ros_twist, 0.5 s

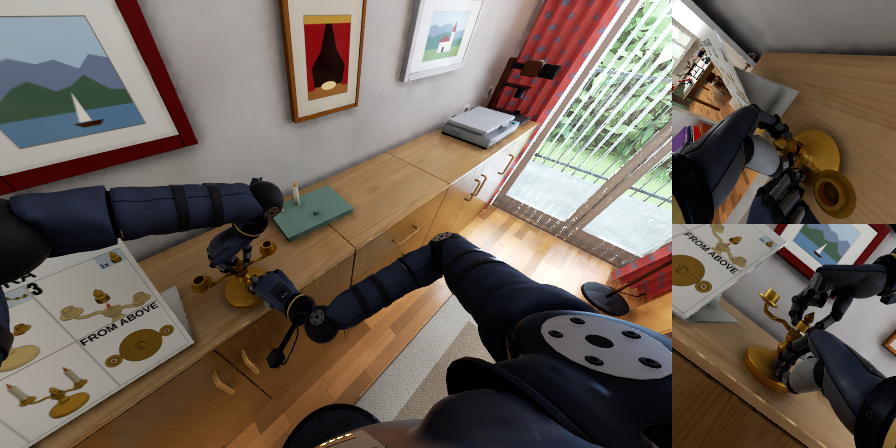R 484 61 37, 56 33 -76, 66 38 65, 0, tips 14 43 123, 23 56 125, 7 56 125, -10 40 66, -21 39 60. L 532 88 120, -1 1 -100, -15 -99 -1, 19, tips 15 -29 124, 24 -64 125, 6 -63 125, -10 -43 56, -22 -41 51. Base. Camera 141 -4 591, 64 -29 -71, -39 -92 2

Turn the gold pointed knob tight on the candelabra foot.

right_twist: {linear: {x: -0.001, y: -0.001, z: 0.000}, angular: {x: 0.00, y: 0.00, z: 0.00}}
right_gripper: {position: 0.015}
right_thumb: {thumb_x: 0.001, thumb_y: -0.010, thumb_z: 0.002}
right_index: {index_x: 0.000, index_y: 0.000, index_z: 0.000}
right_middle: {middle_x: 0.000, middle_y: 0.000, middle_z: 0.000}
right_ring: {ring_x: 0.000, ring_y: 0.000, ring_z: 0.000}
right_little: {little_x: 0.000, little_y: 0.000, little_z: 0.000}
left_twist: {linear: {x: 0.001, y: 0.001, z: 0.000}, angular: {x: -0.04, y: 0.01, z: -1.82}}
left_gripper: {position: 0.018}
left_thumb: {thumb_x: 0.000, thumb_y: 0.003, thumb_z: 0.001}
left_index: {index_x: -0.001, index_y: -0.003, index_z: 0.001}
left_middle: {middle_x: 0.000, middle_y: -0.002, middle_z: 0.001}
left_ring: {ring_x: 0.000, ring_y: 0.000, ring_z: 0.000}
left_little: {little_x: 0.000, little_y: 0.000, little_z: 0.000}
cmd_vel: {linear: {x: 0.000, y: 0.000}, angular: {z: 0.000}}
